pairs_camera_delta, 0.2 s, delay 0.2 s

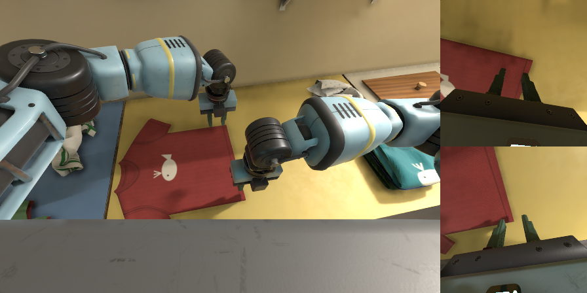R 80 110 472, -2 56 83, 98 -13 12, 35. L -13 -88 593, -4 51 86, 98 -14 12, 35. Base. Head 0 58. Camera 517, 0 -53 -85

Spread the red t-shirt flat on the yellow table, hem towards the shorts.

R: position x=-15 y=+23 z=+13 rotation rx=-0.5 ry=-0.7 rz=+0.4 | L: position x=+27 y=+0 z=+29 rotation rx=+0.7 ry=-0.7 rz=+0.4 | base forward=+0 left=+0 turn_left=+0.0
